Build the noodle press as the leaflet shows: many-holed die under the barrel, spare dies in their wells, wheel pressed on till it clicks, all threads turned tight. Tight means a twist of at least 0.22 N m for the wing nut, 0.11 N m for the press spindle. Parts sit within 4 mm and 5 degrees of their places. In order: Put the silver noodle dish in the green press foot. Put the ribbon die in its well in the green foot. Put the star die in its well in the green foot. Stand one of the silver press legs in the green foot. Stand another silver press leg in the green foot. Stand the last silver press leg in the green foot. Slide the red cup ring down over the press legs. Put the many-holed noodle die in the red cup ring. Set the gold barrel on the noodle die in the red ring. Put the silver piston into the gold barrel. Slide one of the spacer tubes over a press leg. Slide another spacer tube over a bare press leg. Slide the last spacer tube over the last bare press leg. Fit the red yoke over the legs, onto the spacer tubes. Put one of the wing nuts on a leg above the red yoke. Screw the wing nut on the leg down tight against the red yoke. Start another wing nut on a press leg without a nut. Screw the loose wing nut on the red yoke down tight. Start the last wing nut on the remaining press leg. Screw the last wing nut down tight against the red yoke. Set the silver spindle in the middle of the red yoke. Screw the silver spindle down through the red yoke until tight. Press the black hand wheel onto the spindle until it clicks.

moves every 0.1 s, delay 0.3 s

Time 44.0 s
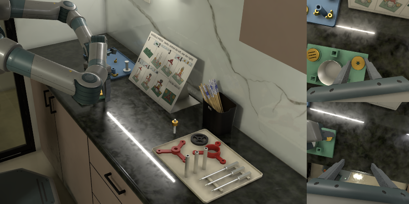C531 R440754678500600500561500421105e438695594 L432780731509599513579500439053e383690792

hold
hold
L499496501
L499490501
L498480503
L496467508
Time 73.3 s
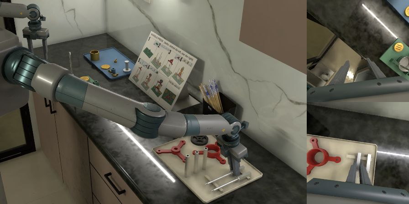C531 R586781577522597514554500416011e497690534 L344753774500600500599500485067e265670744

R459437543511510510500
R451444552512512511500
R444454559513513513500
R441461563513514515500e500491498
R438468566513514516500e501494501
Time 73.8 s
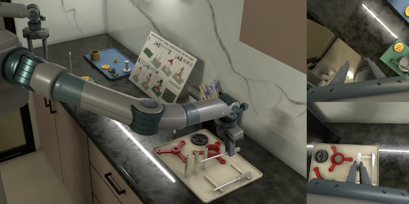C531 R578760586517596521545511411011e495682526 L344753774500600501599500485067e265670744

R437473567513514517500
R436478568512513517500
R435481569512513518500
R434484569511513518500
R434486569511513518500
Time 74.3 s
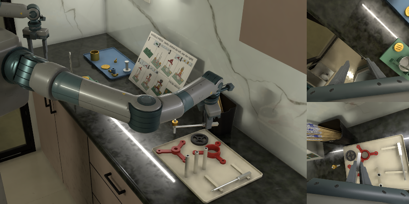C531 R556745610505594535523533408011e495677524 L344753774500600500599501485067e265670744

R434488569510512518500
R434490569509511519500e508514526
R435492569509511519500e509515531
R435493569509511519500
R435495569508511519500
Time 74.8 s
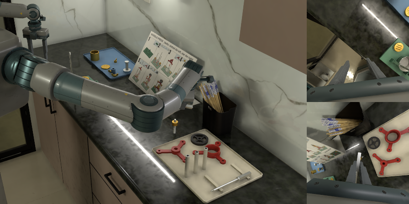C531 R533739635492588547499548412011e497680529 L344753774500600500599500485067e265670744

R435496568507510519500
R435497568507510520500
R436499568507509520500
R436500567506509520500e502527549
R436501567506508520500e500527552
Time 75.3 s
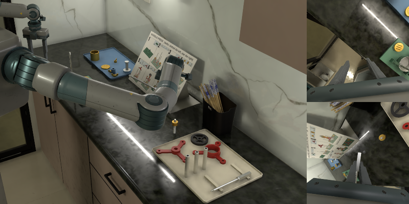C531 R505737666478577560470553421011e500687542 L344753774500600500599500485067e265670744

R436502566505508521500
R436503567505508521500
R437505566505508522500
R437506566504507522500
R438508566504507523500e480537560
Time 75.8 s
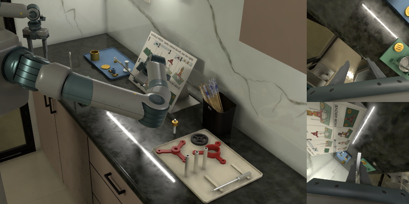C531 R479738693466564569446547430011e501698561 L344753774500600500599500485067e265670744

R438509566504506523500e475537561
R439513565503506523500e470538561
R439515564503505522500e464540561
R440519563502504521500e458540560
R442523561502503519500
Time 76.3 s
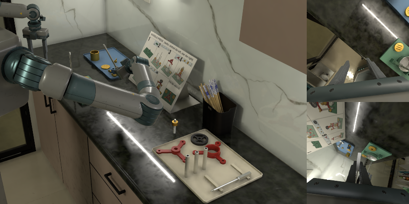C531 R454740720456548575428530438011e494712585 L344753774500600500599500485067e265670744

R448527554502503517500
R457532545501503515500
R470531531501502511500
R482527519501502508500
R491520509
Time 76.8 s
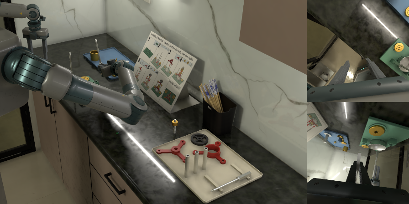C531 R430748746447532578419509442011e478728608 L344753775500600500599500485067e265670744

R496514503
R499507500
hold
R500501498
hold
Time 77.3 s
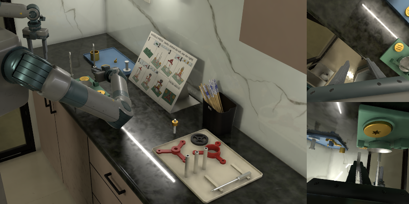C531 R422759755446525580417500444011e465738615 L344753774500600500599500485067e265670744

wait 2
R500498499
hold
R500499499
R500502498
R500504497
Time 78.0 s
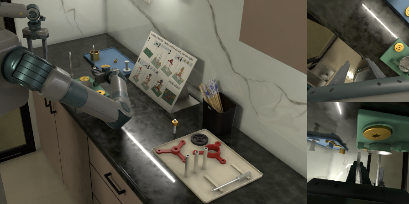C531 R422760755446526580417500444011e464739615 L344753774500600500599500485067e265670744

R500506497
R500506498
R500506498
R500506498
R501506498
R501506498
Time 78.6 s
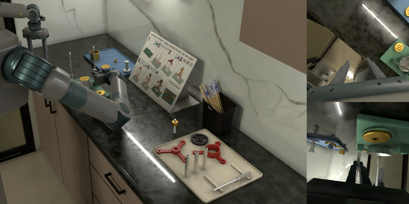C531 R422762754446526580417500444011e463740615 L344753774500600500599500485067e265670744

R500506499
R500506499500500500500
R500506499
R500506498
R500506498
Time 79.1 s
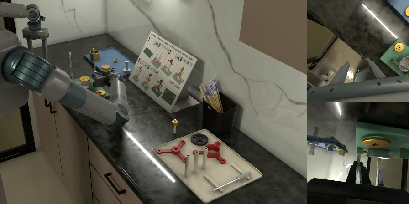C531 R422765754446526580417500444011e461741615 L344753774500600500599500485067e265670744

R500506498
R500506499
R500506499
R500504499
R500502498
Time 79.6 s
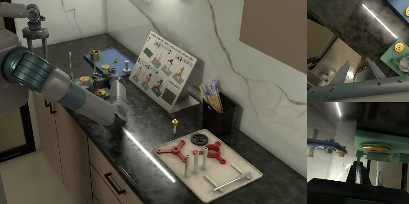C531 R422768754446526580417500444011e459743615 L344753774500600500599500485067e265670744

hold
hold
R500499499
hold
hold
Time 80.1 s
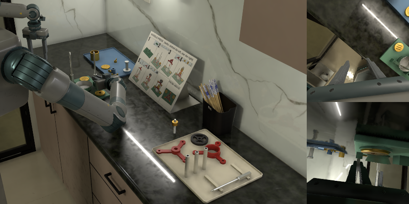C531 R422770754446525580417500444011e458743615 L344753774500600500599500485067e265670744

hold
hold
hold
R500499498500500500514
hold
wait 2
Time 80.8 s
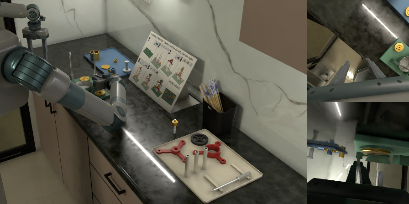C531 R422770754446526580417500444011e459743615 L344753774500600500599500485067e265670744

R502497496
R505494492
R512488483500500498500
R520481472500499495500
R532477459500499490500
R544478447499498485500
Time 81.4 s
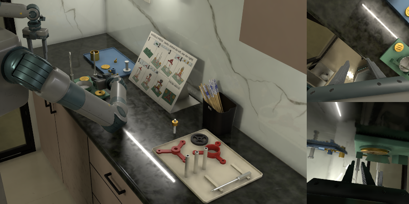C531 R423769753446526580417500444025e459743615 L344753775500600500599500485067e265670744

R554482438499497481500
R559487434498496478500e549464444
R561491432498495477500e544463443
R562493432498494476500e538462443
R562496430497494476500e532464443
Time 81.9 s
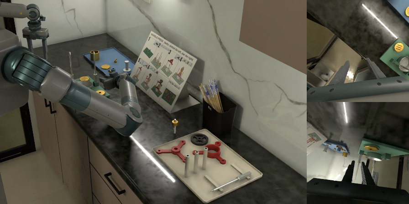C531 R438762735450536579419514443025e475736599 L344753774500600500599500485067e265670744

R563496430497493476500e526464444
R563497430496493477500e522464446
R563497430496492477500e518464448
R563499430495491477500
R563499430495491478500
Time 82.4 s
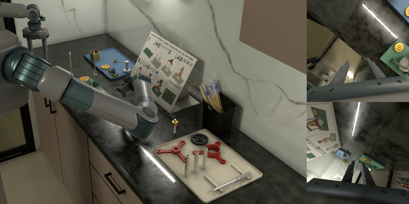C531 R463760708460554574432537436025e491721575 L344753774500600500599500485067e265670744

R563499430495490478503
R562499430494490479500
R562500430494490479500
R562500430493490480500
R563501430493489480500e499470465
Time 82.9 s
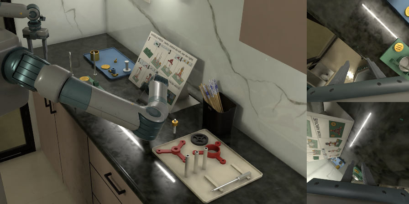C531 R489759680471569566455551427028e497707553 L344753774500600500599500485067e265670744

R563500430492489481500
R563500430492488481500
R563501430491488481500
R563501430491488482500
R562501430490487482500
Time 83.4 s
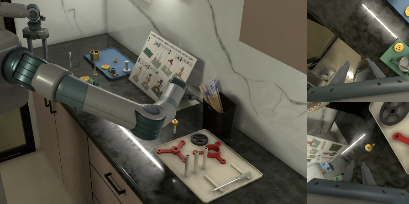C531 R515760653483581556481553417028e497694537 L344753774500600500599500485067e265670744

R562502430490487482500
R562502429489487482500
R563503429488486483500
R563502429488486483500
R563503430487485484500
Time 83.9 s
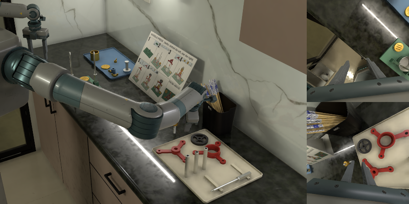C531 R540761625495590544509544411028e495686527 L344753774500600500599500485067e265670744

R562503430487486484500e502495502
R562504430487486485500
R562505430487487486500
R559507433488488488500
R553510439489489489500
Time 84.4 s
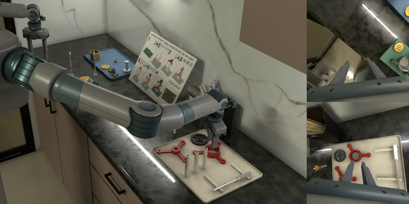C531 R566763597509595529535524410028e494683525 L344753774500600500599500485067e265670744

R542512452490491491500
R530514466492494493500
R518513480494496495500
R509511490
R503507497
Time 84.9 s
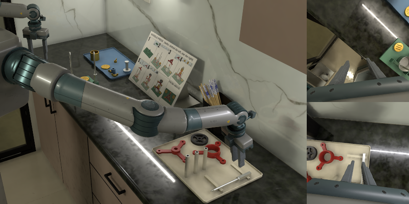C531 R588766572519597517552505415028e496686530 L344753774500600501599500485067e265670744

R500504499
hold
hold
hold
hold
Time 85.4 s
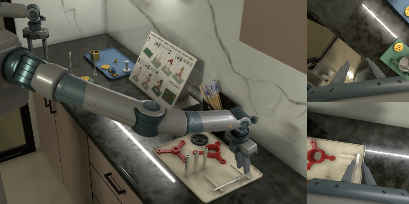C531 R592770568522597514554500416028e497688534 L344753774500600501599500485067e265670744

R498505501501500500494
R497513501501500500491
R497523501
R497529501
R498525500
R498518500
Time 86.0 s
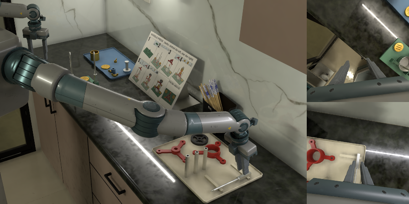C531 R591773569522597514554500416019e497689534 L344753774500600501599500485067e265670744

R499510500
hold
R499501499
hold
hold
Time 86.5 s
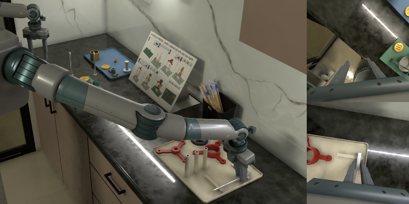C531 R591782569522597514554500416019e497694537 L344753774500600500599500485067e265670744

R498499500500500500481
hold
hold
hold
hold
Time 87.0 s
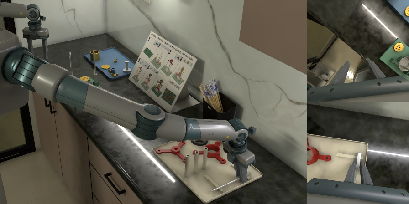C531 R591782569522597514554500416011e497694538 L344753774500600501599500485067e265670744

hold
R499492500
R498483501
R494467504502503501500
R486452510505505503500
R474439521508508506500e496468472
R462434531510509509500
R449439542512511511500
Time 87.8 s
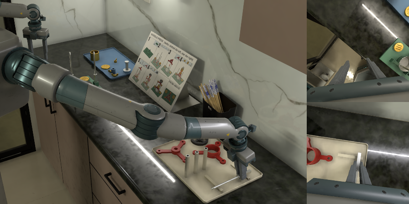C531 R591779569521597514554501416011e497692536 L344753774500600500599501485067e265670744

R440449551513513513500
R433460557514514515500
R429468561514515516500
R427474562514515517500
R426479563513514518500
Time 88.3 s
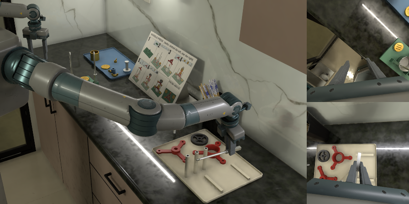C531 R577756582514596524540517410011e494680523 L344753774500600500599500485067e265670744

R425483564513514519500
R425487564512514519500
R425489564512513519500
R425492564511513519500
R424494564510512519500e506511513
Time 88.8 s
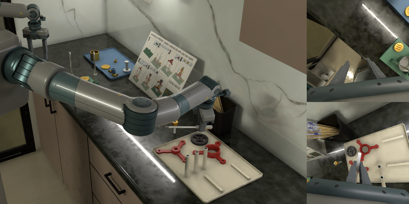C531 R548746606500592539515539409011e491675517 L344753774500600500599500485067e266670744

R425495564509512520500e508514518
R425496564509511520500
R425498564509511520500
R425499564508511520500
R425501564508511521500
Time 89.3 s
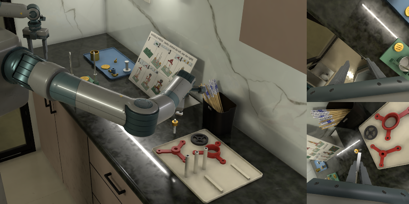C531 R519743632487584553487551415011e492678519 L344753774500600500599500485067e266670744

R425502564507510521500
R426503563507509522500e508535542
R426503562506509522500
R427503562506509522500
R426504562505508522500
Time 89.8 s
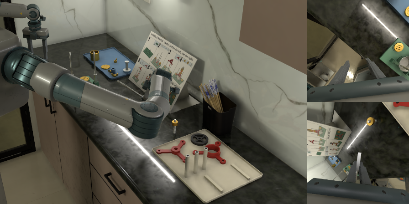C531 R490744658474572564460552425011e496688530 L344753774500600500599500485067e265670744

R427506562505507523500
R427507562505507524500
R427508561504507524500e485552560
R427509561503506524500e479553561
R428511560503505524500e472554562
